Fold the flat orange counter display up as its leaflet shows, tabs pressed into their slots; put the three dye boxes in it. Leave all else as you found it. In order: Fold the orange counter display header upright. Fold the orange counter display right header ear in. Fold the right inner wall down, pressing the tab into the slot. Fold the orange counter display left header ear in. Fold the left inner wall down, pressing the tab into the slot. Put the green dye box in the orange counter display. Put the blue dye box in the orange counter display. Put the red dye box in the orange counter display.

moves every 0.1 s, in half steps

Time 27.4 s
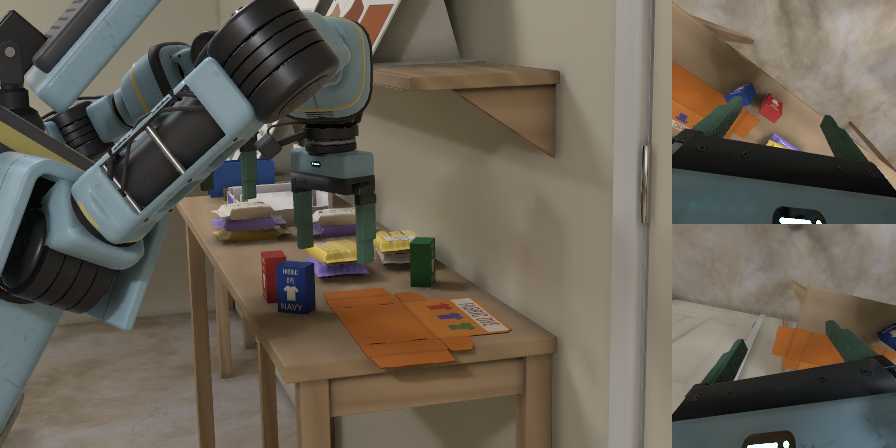C511 R498577584499600500438500578110e486512508 L455572670499600500437500577110e391549698

R500500500500500500490 L500500500500500500460
R496516515502500499500 L527512503503500498460e507490493
R489544540503500498500 L569530510505500494460e519472479
R486560557502500496500e532520551 L595546516507502490460e531468468
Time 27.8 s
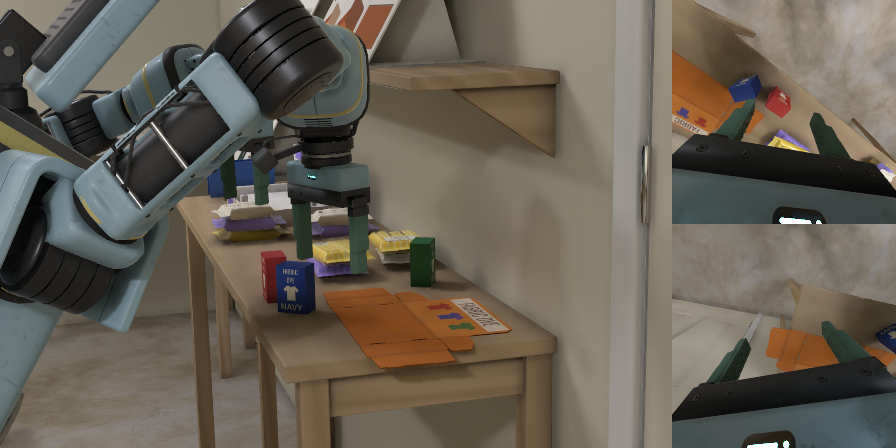C511 R497581588500600501438500578100e487511512 L462575671501600502437499577078e394546695

R486564559504502495500e542538551 L596556517509502489460e539486465
R485564558505502497500e540542552 L591562513511500487460e544510466
R483562559505500497500e540548555 L586566510511502487460e544526466
R484562560505500494500e540556555 L579572507511502487466e543534467
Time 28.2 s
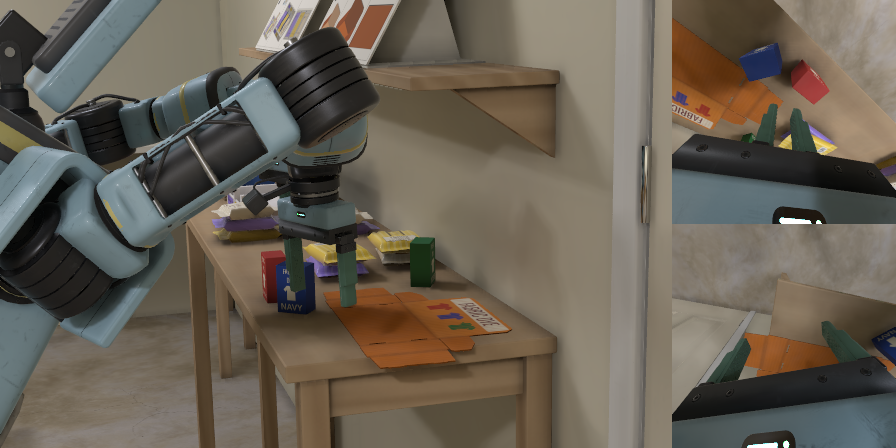C511 R493597602504600503438501578100e496520525 L484591674510599510438498578013e403547687

R486562559506502495500e537564555 L573580506511500487500e539546469
R485562558505502497500e534570554 L565586505509502489500
R485560555505500497500e525564556 L557590501509502489500
R489544543505500497500e516550540 L540568501507500490500
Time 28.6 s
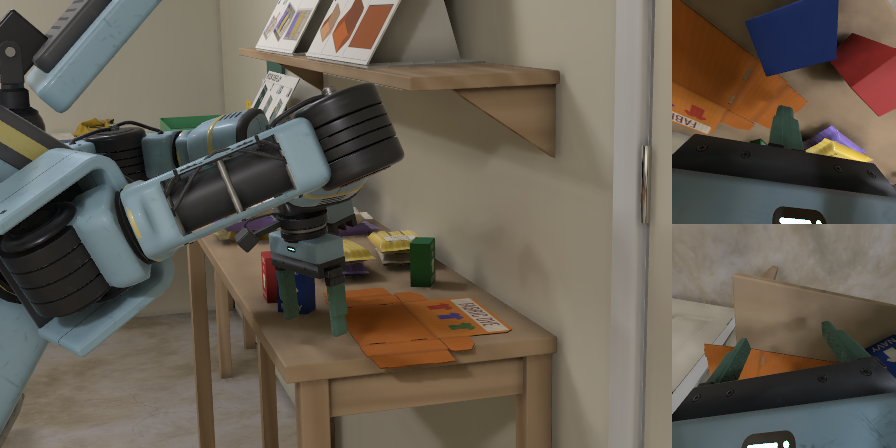C511 R490611615507600506438500579100e503534538 L497609675518597516439498579000e411557681

R495522521e510534517 L519536499
Re504514502 L506510498
R500500500
L500502500
hold
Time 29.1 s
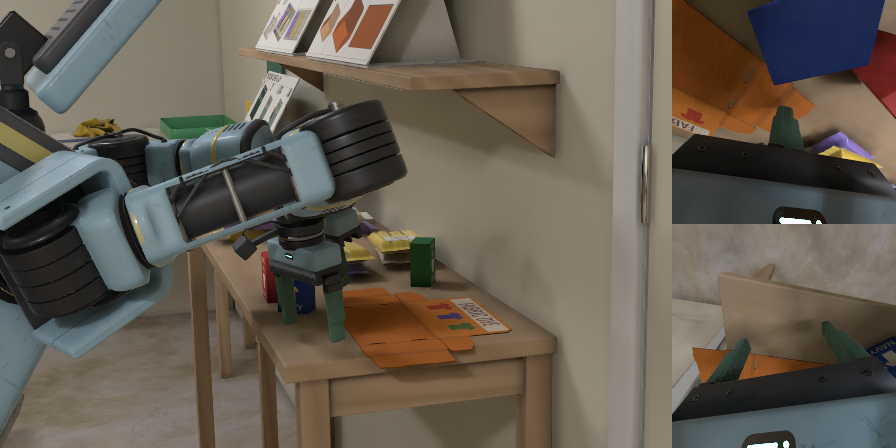C511 R489612616508599506439500579100e504538540 L499611675519597517438498579000e412560679

hold
B501501498
B504505494
B508510489
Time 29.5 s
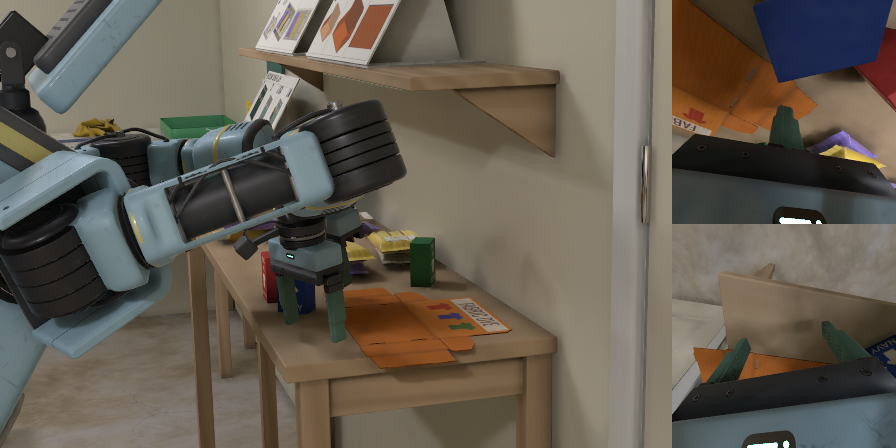C511 R490612616508599507439500579100e504538540 L500611675519597517439498579000e413560680

B511515483
B515520477
B519524472
B521528468
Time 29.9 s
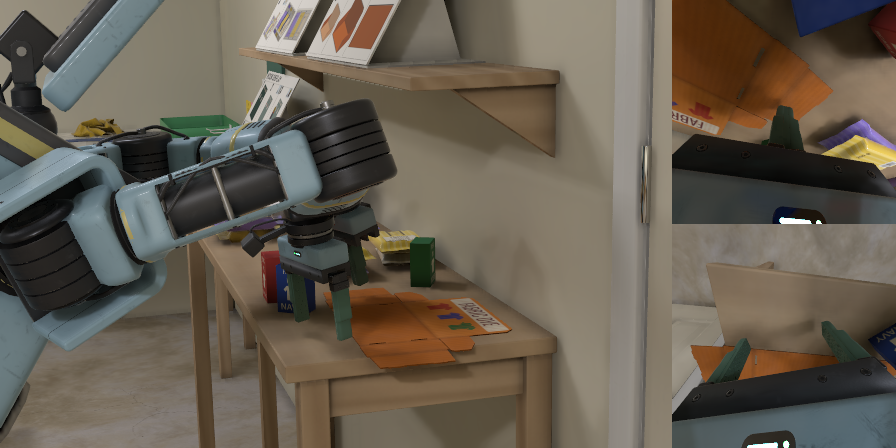C511 R493612619509599506446500584100e501538541 L508611677521597516445498584000e421560687

B523530465
B525532462
B527534460
B528535458
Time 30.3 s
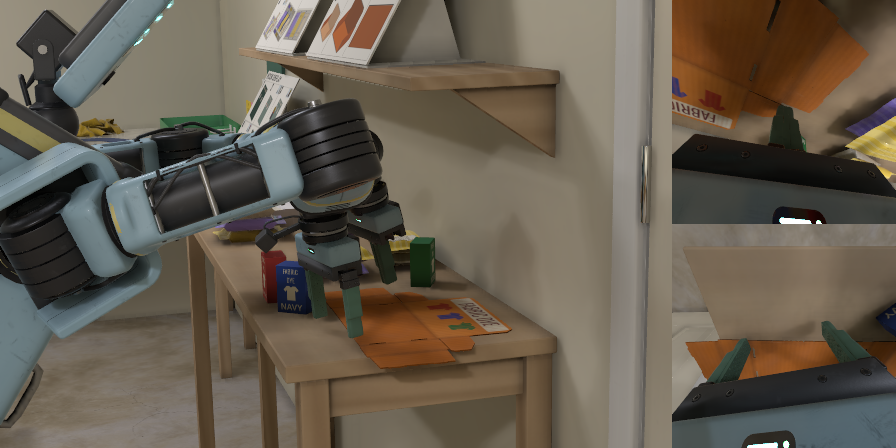C511 R498612622509599505455500589100e498538544 L518611678522597513454498589000e434560698

B528535458
B528535459
L500500500 B527534461
B525532462
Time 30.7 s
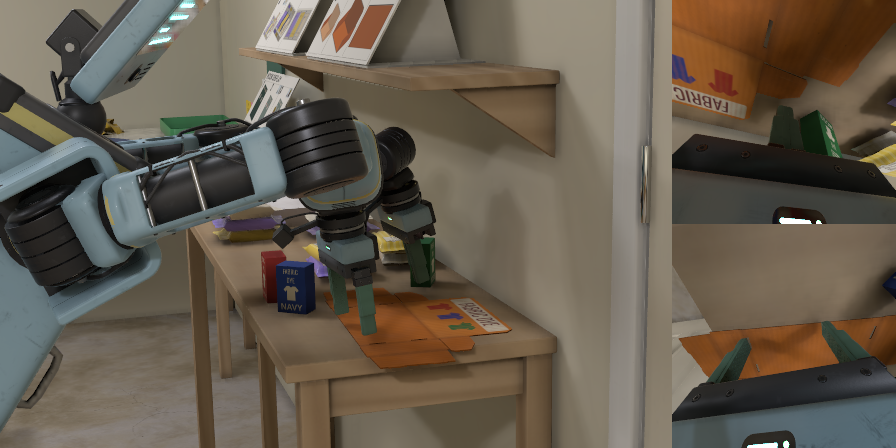C511 R505612625510599504468500595100e494538548 L533612678524597510467498594000e450560709

B523529465
B521526469
B518522474
B514518479
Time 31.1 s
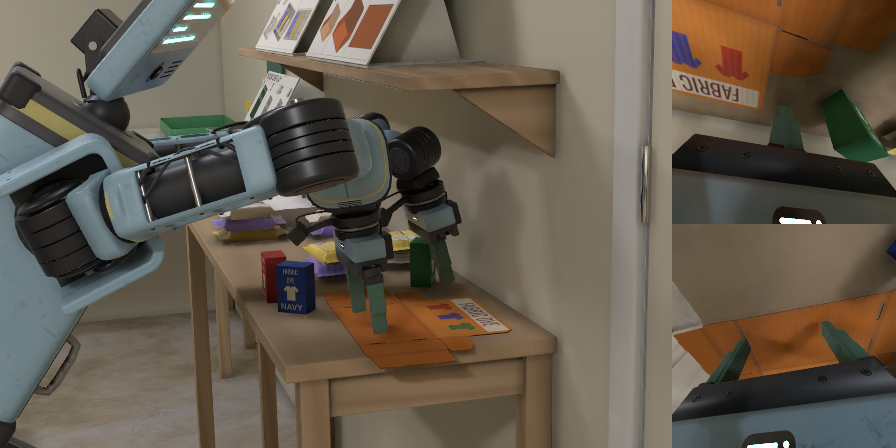C511 R509612626510599503476500597100e492538550 L541612677524597508475498597000e464560715

B510514484
B506509489
B503504495
hold
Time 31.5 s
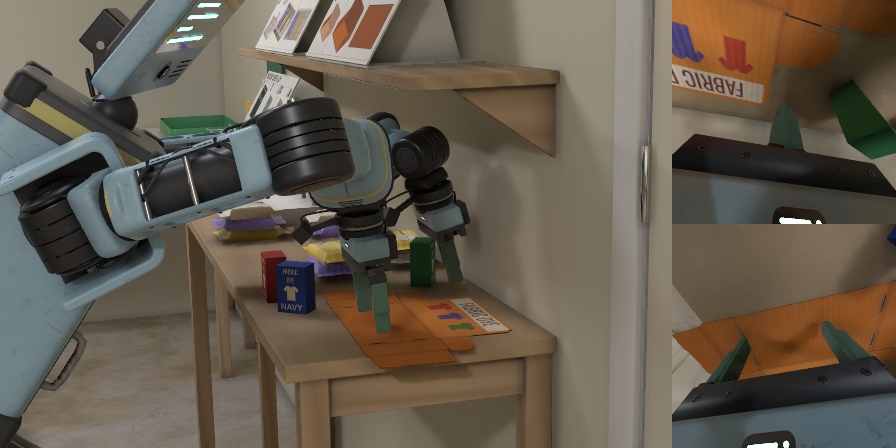C511 R511612627510599502479500598100e491538552 L545612676525597507479498598000e469560717

hold
hold
hold
R497512492 L493512490
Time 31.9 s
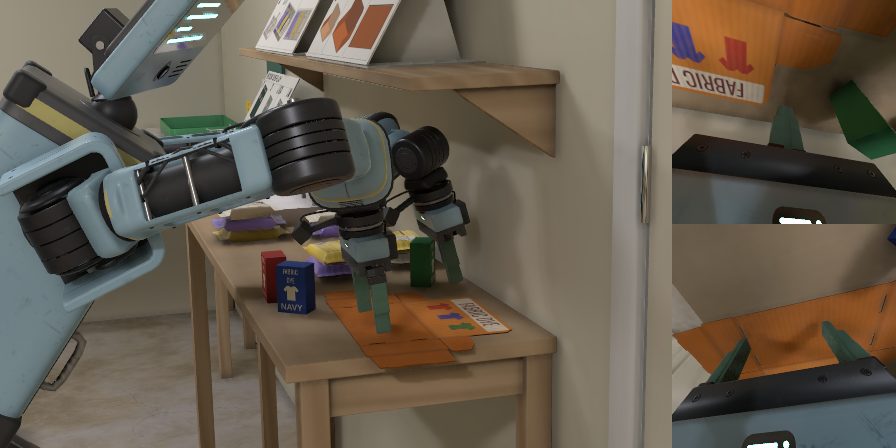C511 R511612626510599502479500598100e491538552 L545612675525597507478498598000e469560717

R494522485 L486522483500502500500
R496524488 L489524488
R499522496 L498520497
R498524501 L500516500
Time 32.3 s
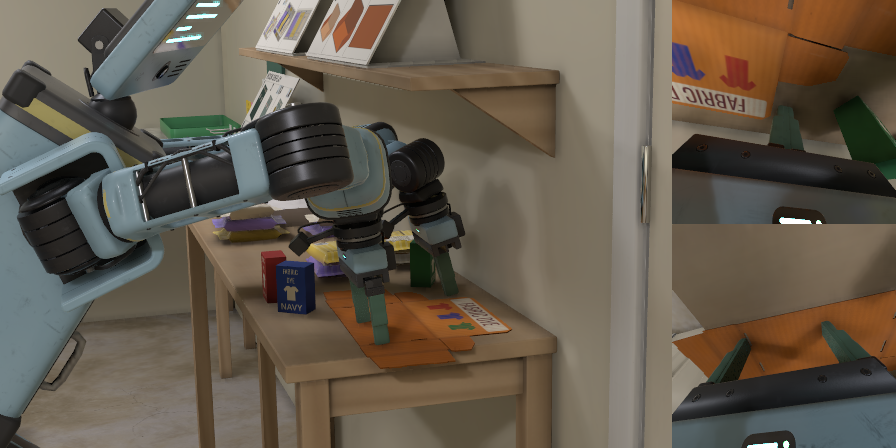C511 R510616624511599502479501598100e491540550 L542616673525597507479498598000e469562718

R500530500 L503514500
L503510500
hold
hold
L503506493
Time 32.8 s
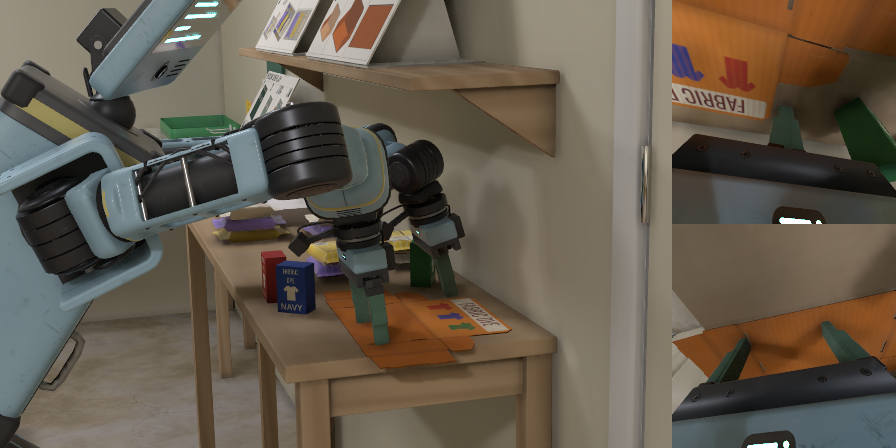C511 R510616624511599502479501598100e491540550 L542617673525596507479498598000e469563718

R500530500 L502504486501502502500
L504502478
L505500477
L506494484
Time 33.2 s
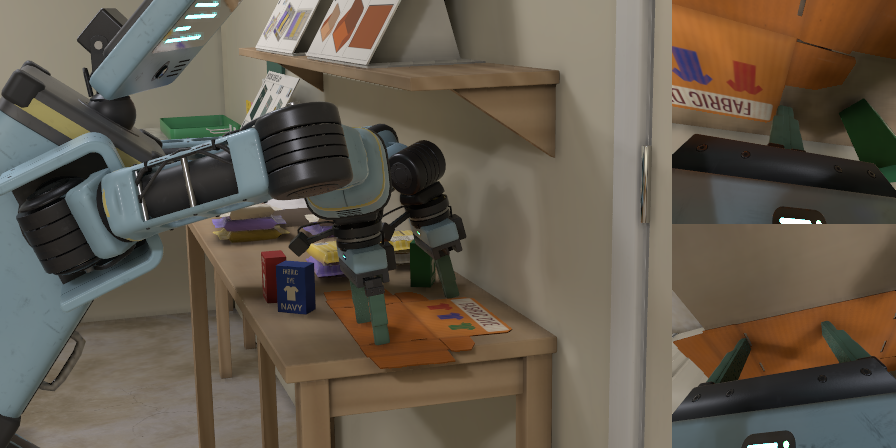C511 R510616624511599502479501598100e491540550 L543616671525597508480497598000e469563715

R498530501 L502484486497502500500
L497470485492502499500
L490458485484502499500
L482452481473502497500e487484551
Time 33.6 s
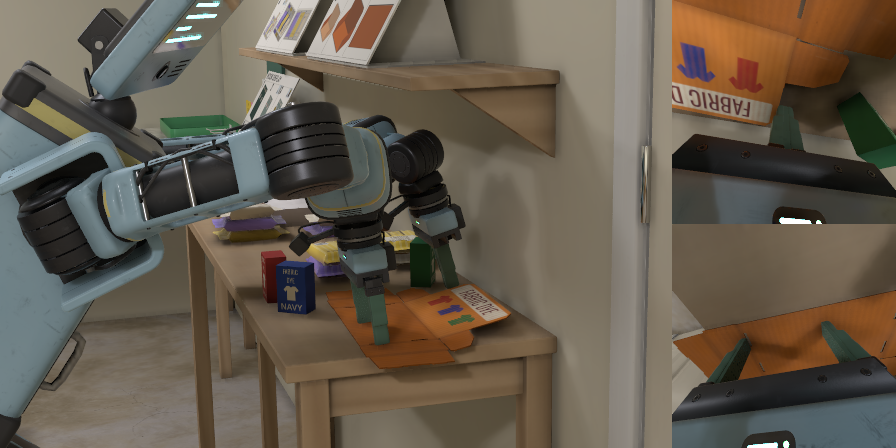C511 R510616624511599502480501598100e491540550 L543612671526596506480500598000e469561717

L472452478464502494500
L463456475458502493500
L455462475455502493500
L447472474455504493500
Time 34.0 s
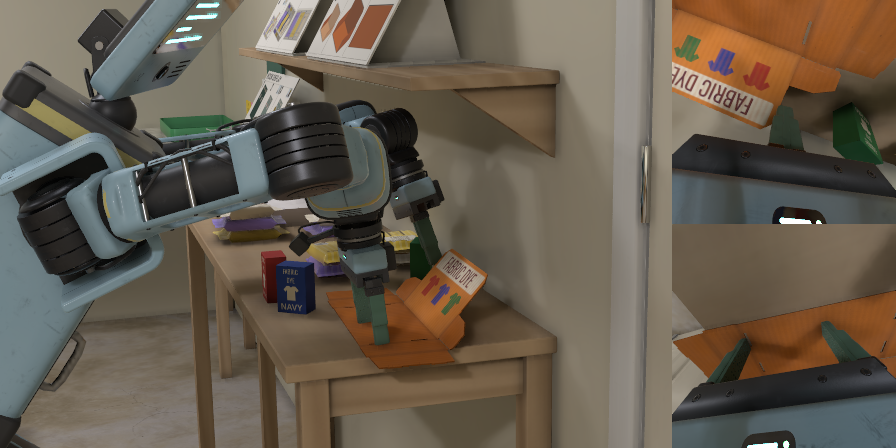C511 R510616624511599502480501598100e491540550 L535601669532592478480529594000e464562734

L443482475461504494500
L441492476474502499500
L444502476488502501500e481506531
L452510478
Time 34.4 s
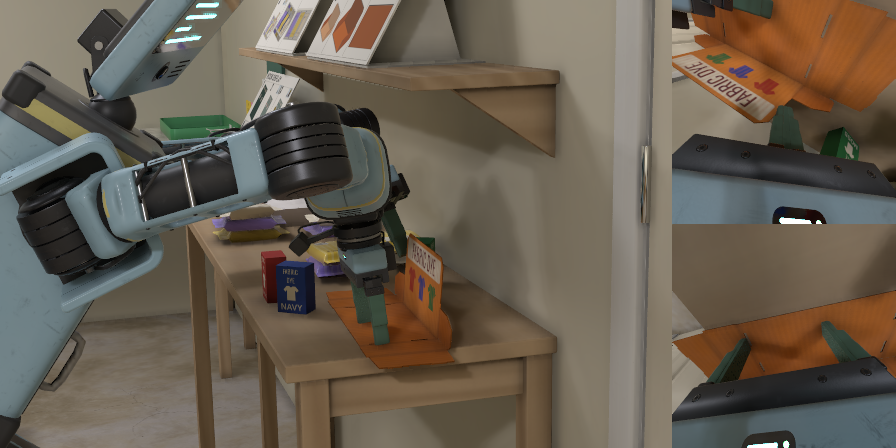C511 R510616624511599502480501598100e491540550 L523598666536585462482547587000e457566746

L459516480
L476516483
hold
hold
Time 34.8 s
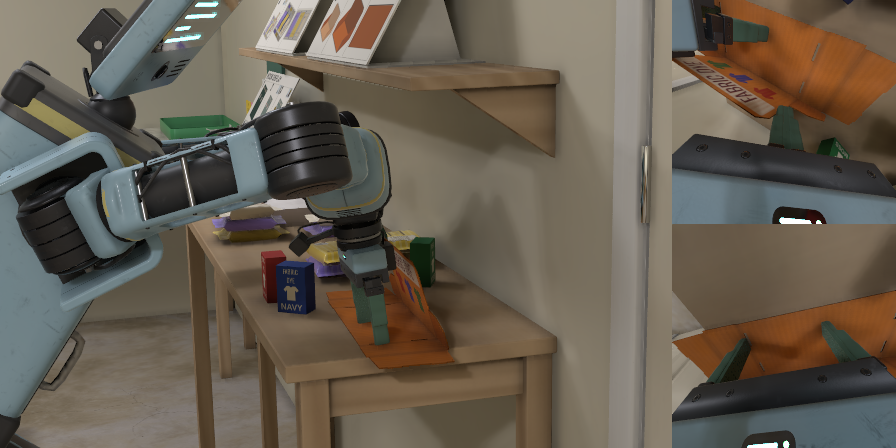C511 R510616624511599502480501598100e491540550 L517599665536585461482547587000e456566749

hold
L502506513484480519540
L505502534468456535540
L508496539463446541540
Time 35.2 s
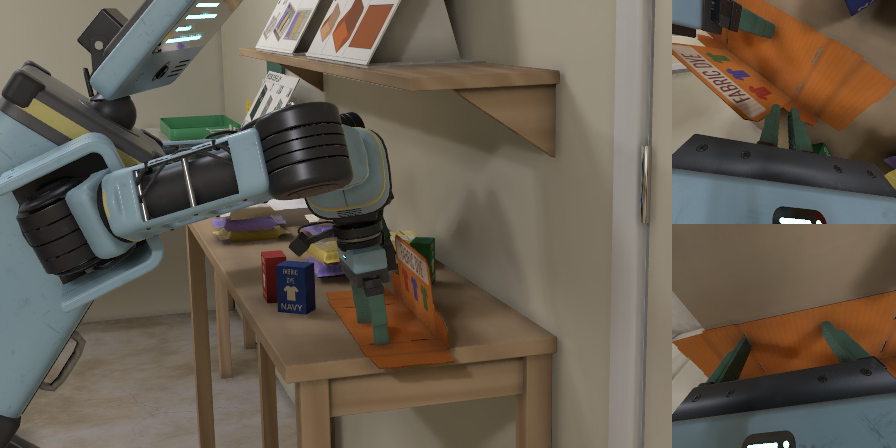C511 R510616624511599502480501598100e491540550 L517599668531585457463553576021e454569751

L513498535466446542540
L517500524470446544540e495506506
L522502516472448547540e504500495
L525504511473448549540
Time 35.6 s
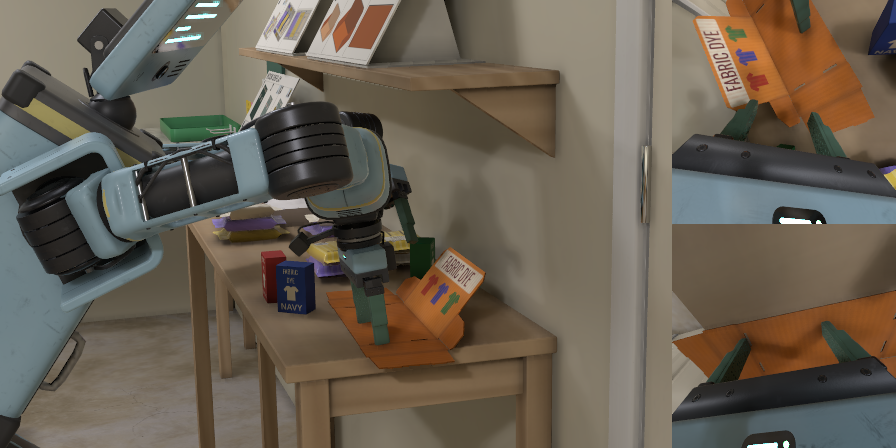C511 R510616624511599502480501598100e491540550 L520599673523583448421546539078e453571752

L526506509476448549532
L527506503476448549500
L525506497475450547500
L522510489479456540500
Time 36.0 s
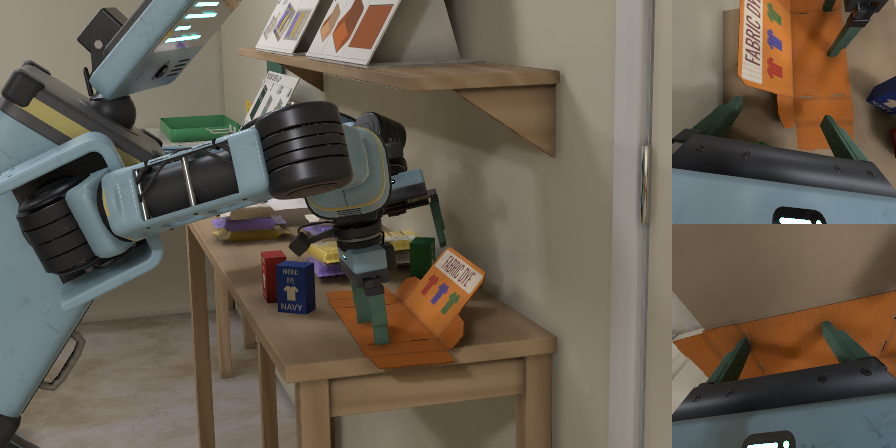C511 R510616624511599502480501598100e491539551 L525599674515580442402520502110e455572749

L521510475485466530500
L522510442491482519500
L522512420e533494447
L515508442
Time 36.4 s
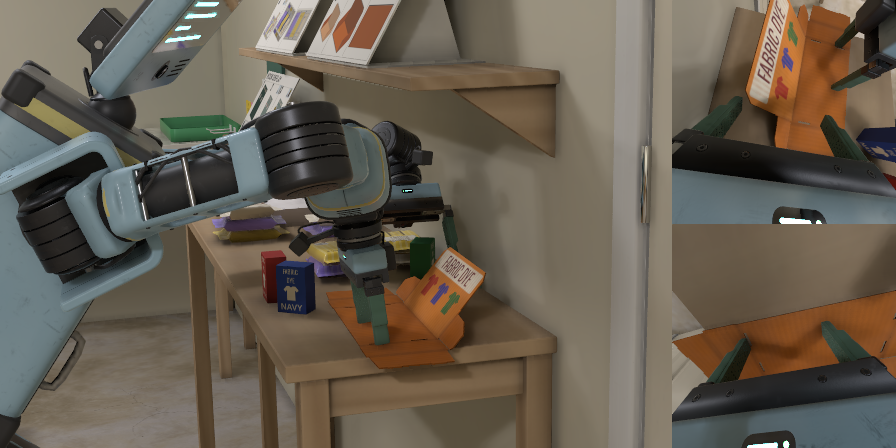C511 R510616624511599502480501598100e491540550 L529602663512576437402499481110e460573740

L507502483
hold
L503502500
L503502498500500500460
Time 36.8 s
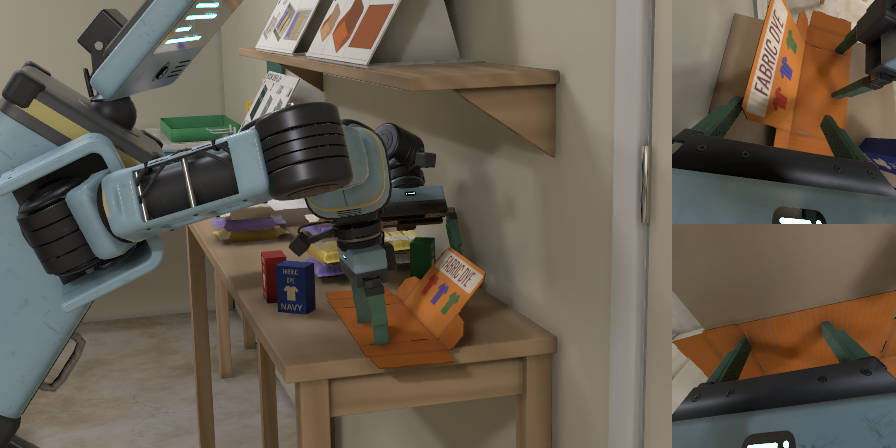C511 R510616624511599502480501598100e491540550 L530602660512577437402500480110e461573739

L501500494500502500460
L497496490500502500460
L489498488500502500460
L481500491500502500460
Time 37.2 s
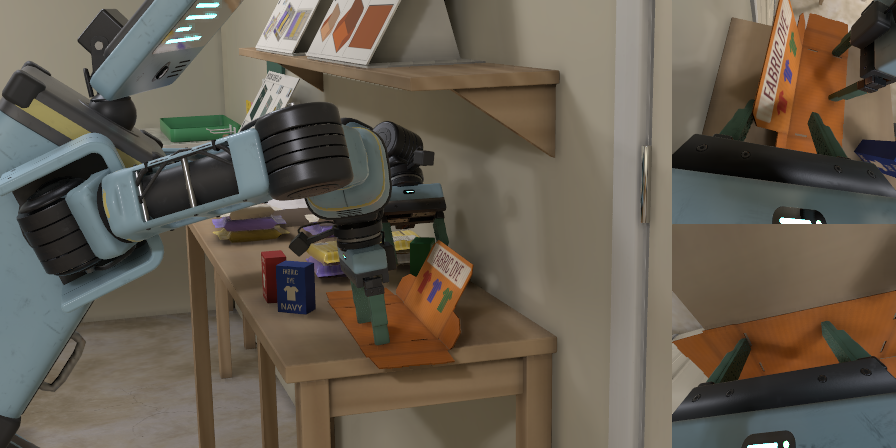C511 R510616624511599502480501598100e491540550 L529601659512577437402500481072e461572738

L483500497500500500460
L483502497501500502460
L486502498501500502464
L490502497
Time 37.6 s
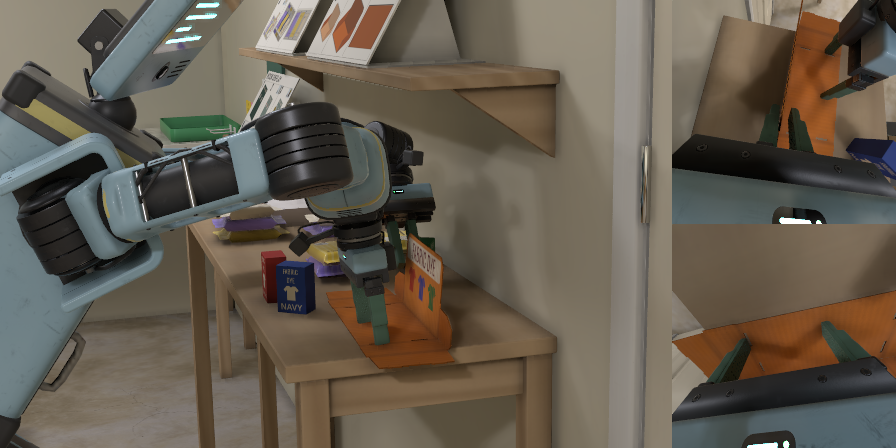C511 R510616624511599502480501598100e491540550 L524600658512577437402500481007e460573741

L496502498
hold
hold
R495502503501500502460 L502504499
